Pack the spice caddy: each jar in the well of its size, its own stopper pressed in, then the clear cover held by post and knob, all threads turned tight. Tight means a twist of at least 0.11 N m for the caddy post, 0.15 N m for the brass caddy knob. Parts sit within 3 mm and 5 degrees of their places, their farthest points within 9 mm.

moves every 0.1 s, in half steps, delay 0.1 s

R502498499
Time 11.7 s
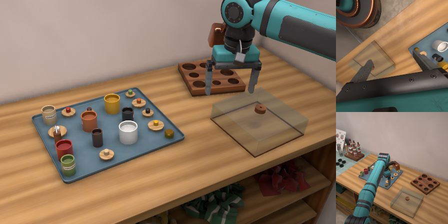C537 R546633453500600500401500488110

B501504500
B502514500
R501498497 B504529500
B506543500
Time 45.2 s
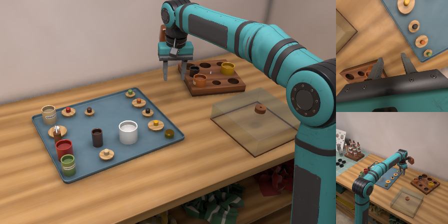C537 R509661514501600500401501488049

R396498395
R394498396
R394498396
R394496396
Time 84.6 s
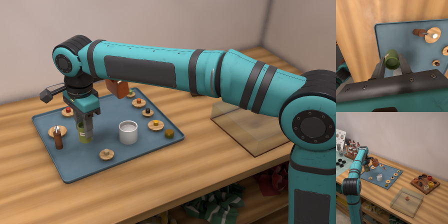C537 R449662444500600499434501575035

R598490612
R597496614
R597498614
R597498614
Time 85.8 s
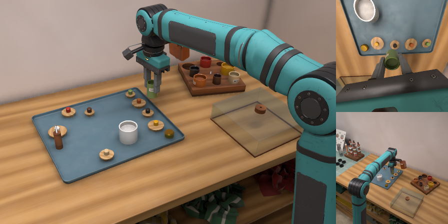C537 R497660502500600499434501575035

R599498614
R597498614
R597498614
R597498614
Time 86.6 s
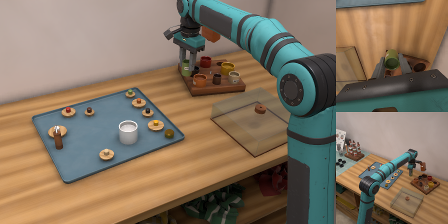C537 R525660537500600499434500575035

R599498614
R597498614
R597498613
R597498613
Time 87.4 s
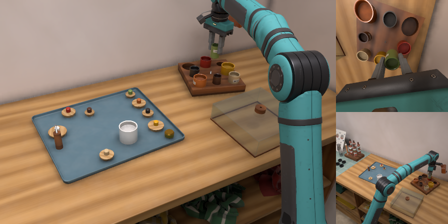C537 R556661573500600499434500575035

R551508557
R534512537
R522510522
hold
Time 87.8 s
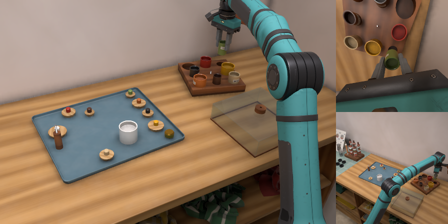C537 R564663583500600500434500575035

R504502503
hold
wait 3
R498498496
hold
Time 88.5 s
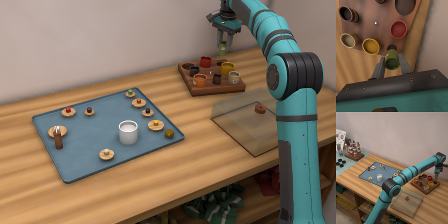C537 R564664583500600500434500575035

hold
R499496498
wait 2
R501524497
R501552497
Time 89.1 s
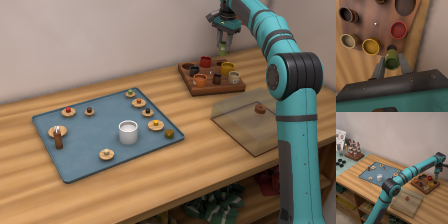C537 R564664583500600500434500575035

R501570497
R501570497
R501560497
R501550497
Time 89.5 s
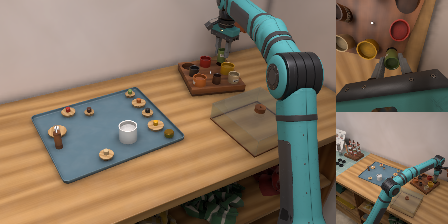C537 R564673583500600500434500575035

R500532500
hold
hold
R501498497
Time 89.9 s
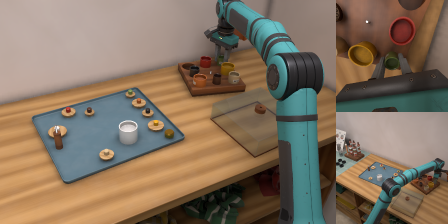C537 R564680583500600500434500575035

hold
hold
R501498497500500500510
hold
hold
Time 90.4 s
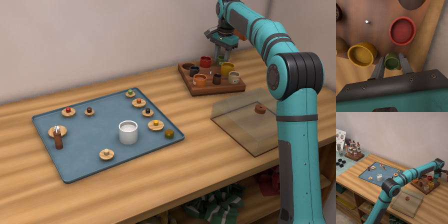C537 R564680583500600500434500575046

hold
R499482498
R499458498
R493430490
R482408473
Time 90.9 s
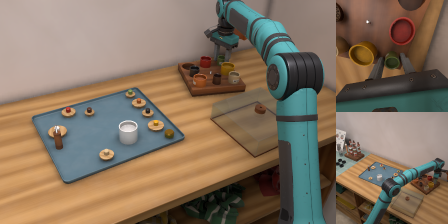C537 R564678583500600500434501575045

R462412445501500502528
R437432415
R422462394
R411482381500500500500
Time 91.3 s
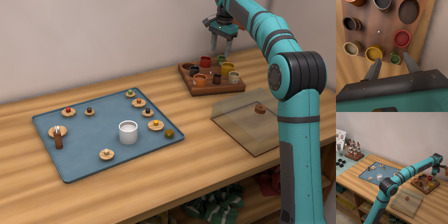C537 R559665577500600500434500575072

R410492377
R407496377
R407496377
R409496376
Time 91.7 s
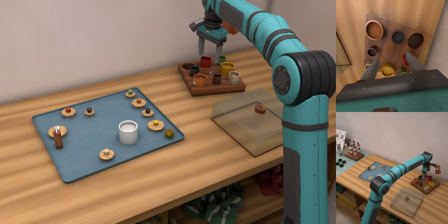C537 R545663558500600500434500575073

R409498376
R409498376
R409498376
R409496376
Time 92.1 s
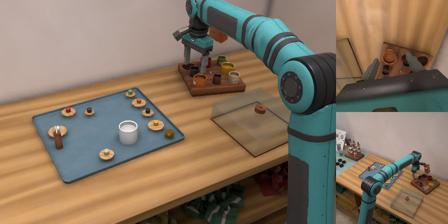C537 R530663538500600500435500576073

R409496376
R409496376
R409496376
R409498376
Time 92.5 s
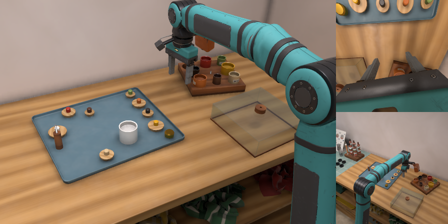C537 R513663516500600500434500576073

R409498376
R409498376
R411498375
R410496377
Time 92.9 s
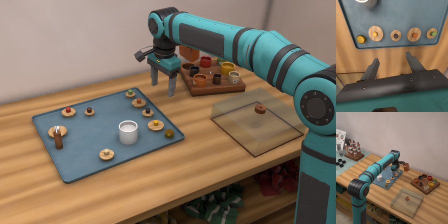C537 R500664498500600501435500576073

R410500377
R410504377
R418516389
R434528408
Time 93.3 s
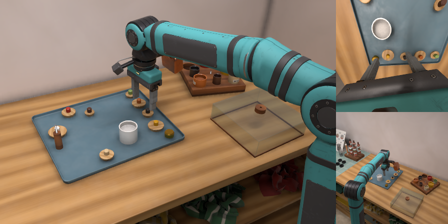C537 R485664479500600501435500576073

R455532437
R475530463
R489520483
R496510493
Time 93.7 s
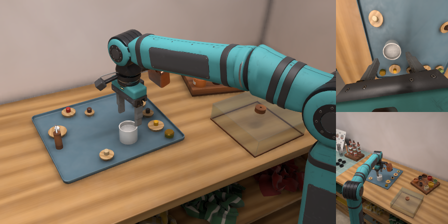C537 R476669466500600500434500576073

hold
hold
hold
hold
hold
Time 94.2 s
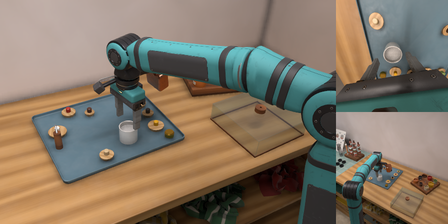C537 R475670466500600500434500575073

R504496498
R504496500
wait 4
R500526500
R500552500
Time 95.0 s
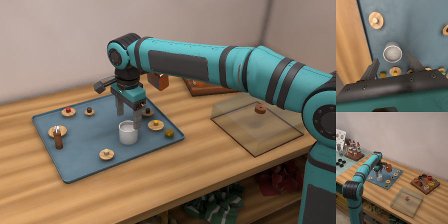C537 R476670466500600500434500576073

R500568500
R500560500
R502538499
R502518499
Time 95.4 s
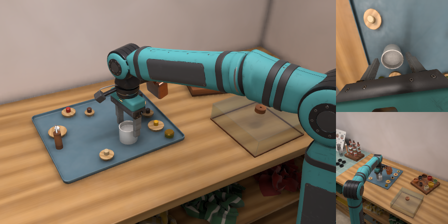C537 R475680466500600500434500575073

hold
R502500499500500500460
R501498497500500500460
R501498497500500500460
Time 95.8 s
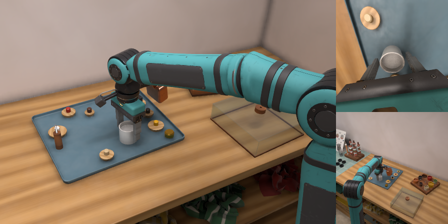C537 R475682467500600500434500575071

R501498497500500500490
R502494499500500500490
R503474501500500500490
R504450504
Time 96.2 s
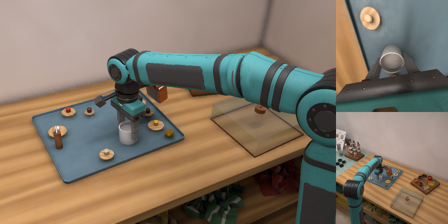C537 R475682466500600500434500576056

R514418520
R524398539500502500500
R539402570500504500500
R549418594500506500500
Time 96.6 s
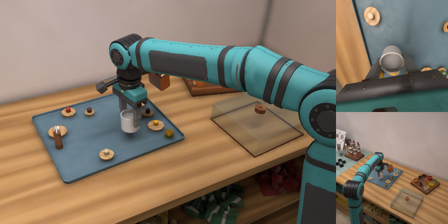C537 R477670470500600500435500576056

R558444612
R563464621500506500500
R567480625
R568488627503506501500
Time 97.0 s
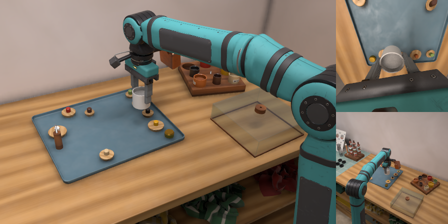C537 R486661488500600499437501578056

R568496627502506499500
R568496627502506499500
R568498627502506499500
R568498627
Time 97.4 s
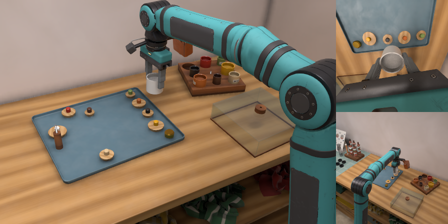C537 R496661509500600499439501580056

R568498627502506499500
R568496627
R566496628500506500500
R568496627
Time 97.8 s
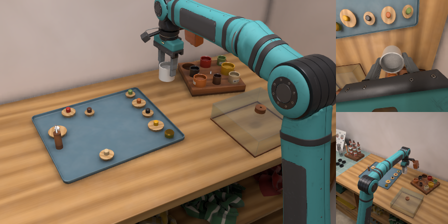C537 R507661529500600500442500581056

R568496627500506500500
R568496627
R567498625502506499500
R565498622
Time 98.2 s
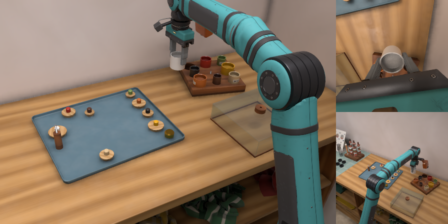C537 R517660550500600499444501583056

R560500611503504501500
R554502598503504501500
R542506580
R535508561
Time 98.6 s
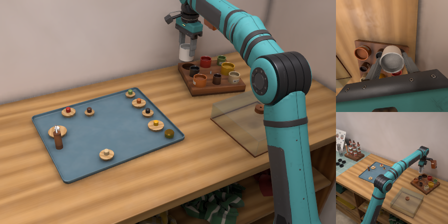C537 R526661568500600500446500584056

R522510540
R516510523
hold
R504502503
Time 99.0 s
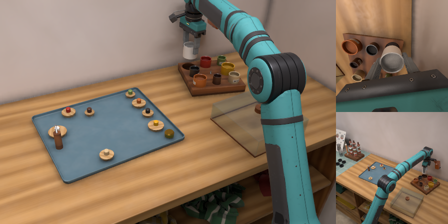C537 R530664575500600500446500584056

hold
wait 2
R502524499
R501550497
R501570497
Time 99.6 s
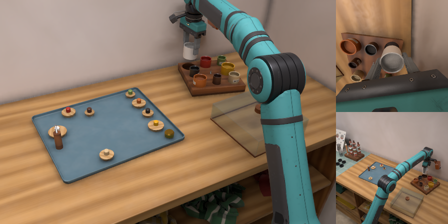C537 R530664576500600500446500584056

R501570497
R504560498
R504550498
R504532498
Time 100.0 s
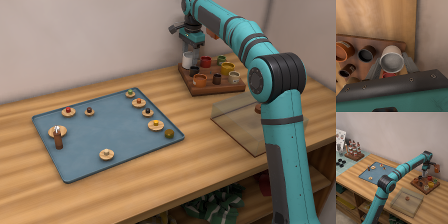C537 R530677576500600500446500584056

hold
hold
hold
R501498497500500500510
